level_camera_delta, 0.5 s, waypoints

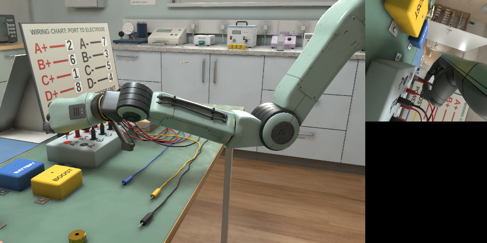R -309 265 798, -43 36 83, -90 -4 -44, 0, tips 22 42 129, 25 66 131, 8 54 75, -14 51 67. Base. Camera 1084, 0 30 95, 100 -1 0

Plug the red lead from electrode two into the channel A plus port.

R499508498502501494500t501505498i501495498m500500500r500500500 B500500500
